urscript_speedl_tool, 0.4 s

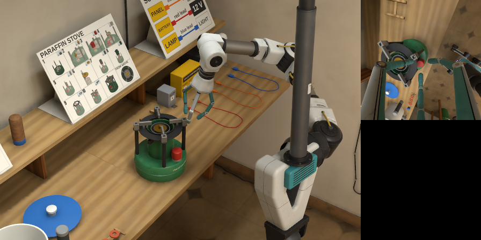R 66 1273 1749, -23 97 7, 65 21 -73, 46, tips 0 -30 199, 26 15 199, -26 14 199. Base. Camera 1534, 1 59 80, 100 -2 0

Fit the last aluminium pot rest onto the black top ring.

speedl(in_tool([-0.016, 0.146, -0.128, 0.15, -0.02, -0.01]), a=5)
rq_move(166)
set_thumb([0.000, -0.012, 0.000])
set_index([0.011, 0.006, 0.000])
set_middle([-0.011, 0.005, 0.000])
set_base([0.000, 0.000, 0.000])
